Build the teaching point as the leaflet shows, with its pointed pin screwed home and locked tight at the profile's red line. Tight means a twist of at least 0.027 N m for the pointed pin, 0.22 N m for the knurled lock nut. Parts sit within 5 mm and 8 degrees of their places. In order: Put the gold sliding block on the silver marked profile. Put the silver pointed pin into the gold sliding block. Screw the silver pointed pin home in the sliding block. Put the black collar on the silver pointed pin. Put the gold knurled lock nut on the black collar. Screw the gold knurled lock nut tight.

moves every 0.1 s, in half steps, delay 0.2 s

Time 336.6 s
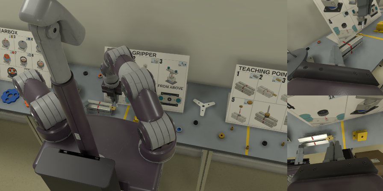C552 R452828498500600500597500476006e470717459 L414840505568521570557546432000e368761473

R502522502
R498520502
R492516503
R486508504
R483502505
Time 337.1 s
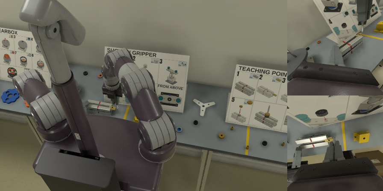C552 R451833499500600500597500476006e469722459 L414840505568521570556546432000e368761473

R481498505
R477496506
R473496506
R465496510
R461498510
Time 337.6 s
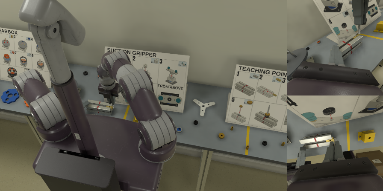C552 R446833500500600500597500476006e467723459 L414840505568521570557546432000e368761473

R456498515
R457500513
R463498512
R473498510
R485490506
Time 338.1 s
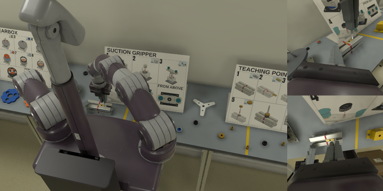C552 R435832502501600499597499476006e462729459 L414840505568521570557546432000e368761473

R493484505
R491486506
R485494504
R488500502
hold
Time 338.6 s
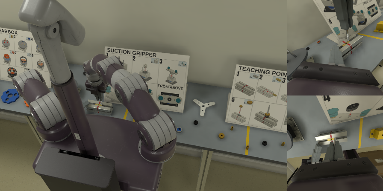C552 R431830504500600500597500476006e460729458 L414840505568521570557546432000e368761473

hold
hold
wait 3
R492500501
R484500501
R486502500
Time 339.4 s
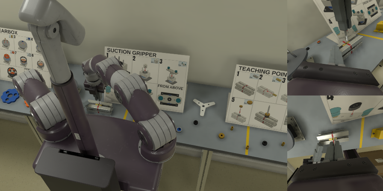C552 R430830504500600500597500476006e459730458 L414840505568521570557546432000e368761473

R496506499
R502508500
R502508502
hold
hold
